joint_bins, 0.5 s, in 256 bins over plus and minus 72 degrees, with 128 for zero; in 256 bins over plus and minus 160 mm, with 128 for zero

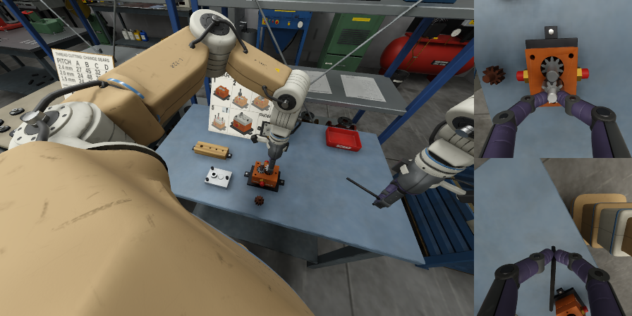R joints 110 -13 -129 50 -69 43 -23, 473 -85 193, -3 -3 -100, -100 5 3, 0, tips 0 -7 146, 0 9 146. L joints 101 23 -118 94 -66 8 10, 409 223 102, 0 0 -100, 86 51 0, 7, tips 0 12 145, 0 -12 146. Torso joints 595. Base. Head 46 51. Camera 71 56 598, 43 45 -78, 72 -69 0

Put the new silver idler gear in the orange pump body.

128 128 128 128 128 128 128 0 128 128 128 128 128 128 127 128 128 127 129 127 126 0 128 128 128 128 128 128 128 128 128 128 128 128
